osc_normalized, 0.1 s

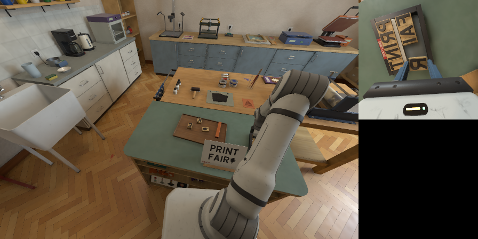R 494 -332 74, -14 -23 -96, -86 51 1, 49. Base. Camera 3 154 769, 69 4 -73, 6 -100 0

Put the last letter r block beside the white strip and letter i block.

[-0.013, -0.056, -0.010, -0.002, -0.012, 0.061, 0.25, 0.000, 0.000, 0.000]
